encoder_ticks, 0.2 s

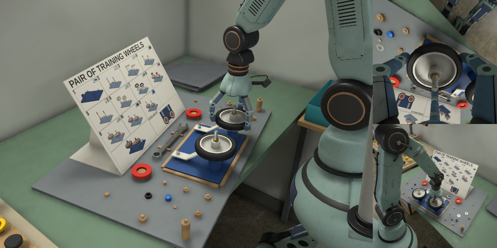R joints 16 2 139 5 30 -108, 271 -83 112, 1 0 -100, 5 100 0, 107, tips 0 -63 147, 53 30 147, -53 30 147. Torso joints 240. Base. Camera 35 789 644, 35 -77 -53, -91 -42 0
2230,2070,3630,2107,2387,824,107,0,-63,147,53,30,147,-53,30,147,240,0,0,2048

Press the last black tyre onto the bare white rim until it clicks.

2230,2071,3630,2107,2385,823,92,0,-43,147,27,14,145,-27,15,145,240,0,0,2048
